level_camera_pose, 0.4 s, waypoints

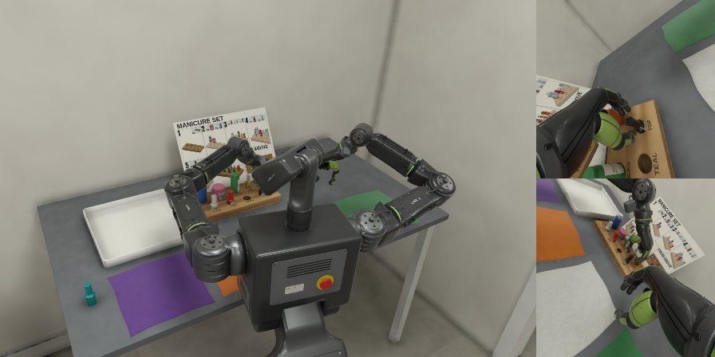R 236 786 1317, 1 100 -2, -89 1 45, 38, tips 15 20 124, 24 73 125, 6 73 125, -10 41 65, -21 39 59. L 17 875 1440, 6 100 7, -66 9 -75, 37, tips 15 -21 124, 24 -73 125, 6 -73 125, -10 -40 66, -21 -39 60. Base. Camera 967, 2 51 86, 100 -5 0
R559697579501600498411501545038t500500500i500500500m500500500r500500500l500500500 L504719610506600507434509425037t500500500i500500500m500500500r500500500l500500500 B500500500

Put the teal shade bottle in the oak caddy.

Rt500499500 L499705601505600506439508421039t500502500i500499500m500499500
